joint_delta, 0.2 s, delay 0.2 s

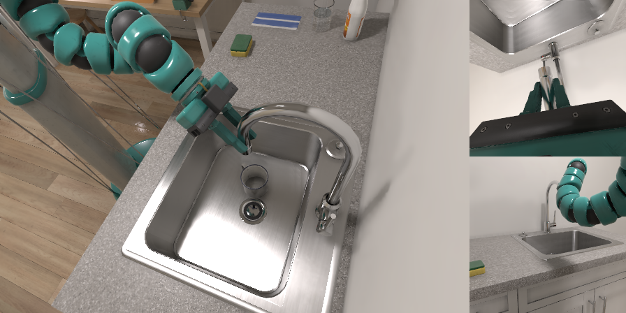R joints 76 14 -29 28 -44 -34 -32, 432 -756 412, 41 -61 -68, 83 56 0, 23. Torso joints 775. Camera 348 -1030 813, 11 53 -84, 91 -40 -13

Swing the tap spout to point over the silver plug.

R500500499498500502504540
